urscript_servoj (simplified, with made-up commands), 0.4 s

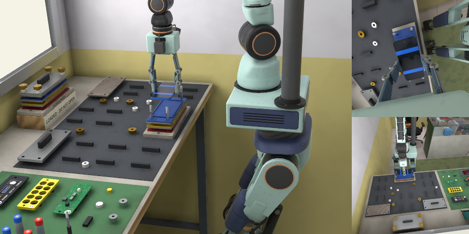R joints -25 4 -25 137 2 39 -94, 336 -1 135, 0 0 -100, -100 -2 0, 65. Torso joints 394. Base. Camera -194 1584 776, 27 -87 -41, -96 -28 -5
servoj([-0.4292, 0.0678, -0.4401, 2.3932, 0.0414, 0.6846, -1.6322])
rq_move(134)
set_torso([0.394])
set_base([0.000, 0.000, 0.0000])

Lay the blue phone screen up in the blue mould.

servoj([-0.4246, 0.0879, -0.4378, 2.3988, 0.0568, 0.6615, -1.6465])
rq_move(152)
set_base([0.000, 0.000, 0.0001])
